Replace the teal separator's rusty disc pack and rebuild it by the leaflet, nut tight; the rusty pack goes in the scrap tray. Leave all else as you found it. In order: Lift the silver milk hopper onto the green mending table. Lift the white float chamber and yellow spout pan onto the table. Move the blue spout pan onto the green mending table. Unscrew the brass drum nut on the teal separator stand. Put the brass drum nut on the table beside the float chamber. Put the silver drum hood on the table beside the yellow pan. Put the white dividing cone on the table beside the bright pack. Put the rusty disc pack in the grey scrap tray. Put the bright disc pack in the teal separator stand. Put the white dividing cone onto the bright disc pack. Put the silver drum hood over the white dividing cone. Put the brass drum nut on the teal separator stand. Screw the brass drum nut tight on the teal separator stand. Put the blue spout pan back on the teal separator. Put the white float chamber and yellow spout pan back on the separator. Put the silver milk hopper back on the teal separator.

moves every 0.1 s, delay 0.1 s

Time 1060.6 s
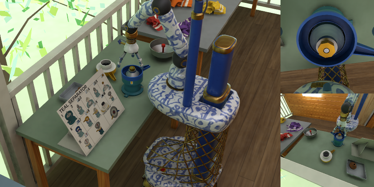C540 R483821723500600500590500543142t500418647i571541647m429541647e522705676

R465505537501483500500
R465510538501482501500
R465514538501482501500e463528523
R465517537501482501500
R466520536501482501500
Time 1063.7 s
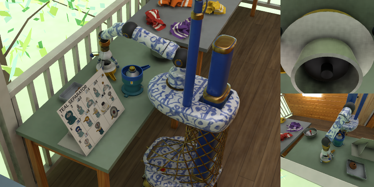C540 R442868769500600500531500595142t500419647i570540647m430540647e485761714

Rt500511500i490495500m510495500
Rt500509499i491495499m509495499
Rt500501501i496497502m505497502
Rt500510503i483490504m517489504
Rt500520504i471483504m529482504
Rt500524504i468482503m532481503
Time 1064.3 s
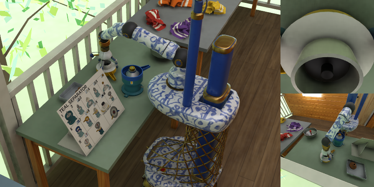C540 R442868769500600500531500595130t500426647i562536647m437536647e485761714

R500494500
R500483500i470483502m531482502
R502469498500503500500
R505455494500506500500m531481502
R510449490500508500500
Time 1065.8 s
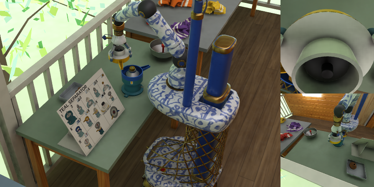C540 R470820738499600501563500578128t500427648i562536648m437536648e514710682

R538496459499510499500
R533504465499508499500
R524513474499506498500
R514518484499505498500
R506520494m530479502
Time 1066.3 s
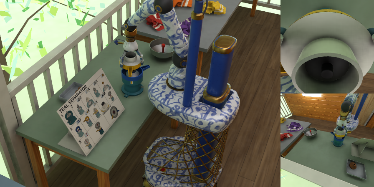C540 R486822720500600500574500568128t500427648i562536648m437536648e527703677

R502515499
R500507500
hold
hold
hold
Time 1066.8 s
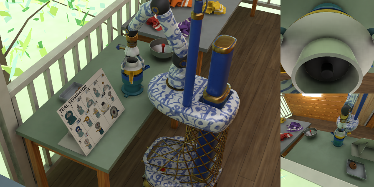C540 R487827719501600500575500567128t500427648i561536648m437535648e523705677

R500503501
R500507501
R499508500
R500508500
R500507500
R500506500
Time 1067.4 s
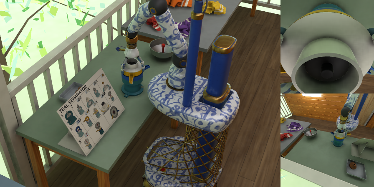C540 R486831720501600500575500567128t500427648i561536648m437535648e520706678

R500503500
Ri471482502m531479502
R500500500500500501500
hold
hold
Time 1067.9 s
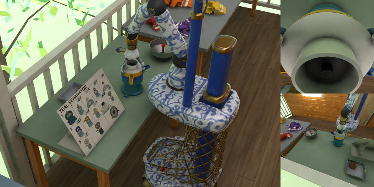C540 R486833720500600500575500567128t500427648i562536648m437536648e519707678

Rt499517503i478486503m523484503
Rt500506501i493495502m508495502
Rt500499500i501500500m499500500
Rt500499500i501501500m499501500
R500499500t500498500i501501500m499501500
R500497500i501501501m499501501
R501490500t500494500i505503500m496502500
R501482500i505503500m495503500
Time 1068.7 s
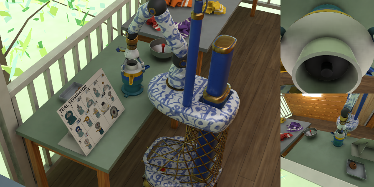C540 R486831720500600500575500567138t500422647i566538648m433538648e521706678

R500480500i505503499
R500483500t500499499
R500490500
hold
hold
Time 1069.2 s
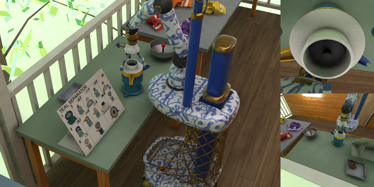C540 R486824720500600500575500567142t500418646i570541647m429540647e527703677

Rm500501499
R500498500t500504500i498499499m502499499
R501490502t500509500i494496499m507496499
R504481506t500512500i491494500m510494500
R510476516t500511500i490494500m510494500
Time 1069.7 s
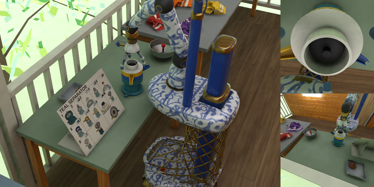C540 R487820721500600500575500567131t500426647i564537647m436537647e531702677

R516477527t500508500i490494500m510494500
R521484537t500506500i490495500m510494500
R524492543t500505500i490495500m510494500
R525498545t500505500i490494500m510494500
R525503545t500506500i490494500m510494500
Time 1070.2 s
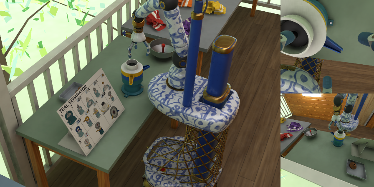C540 R498812740500600500574500567101t500437647i549529647m451528647e532702683

R526507545t500508500i490494500m510494500
R525508546t500509500i490494500m510494500e477512523
R525510545t500509500i490494500m510494500
R525511544t500509500i490494500m511494500
R525512545502500500500t500508500i495497500m505498500
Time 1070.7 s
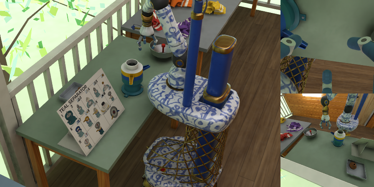C540 R512817764500600499575501567071t500450647i535520647m465520647e522709697

R525513545t500511500i495497500m505498500
R525514543t500512500i496498500m503498500
R525515543t500502499i496498499m503498499
R524516544t500508498i487493496m513492496
R524516544t500504500i499500500m501500500
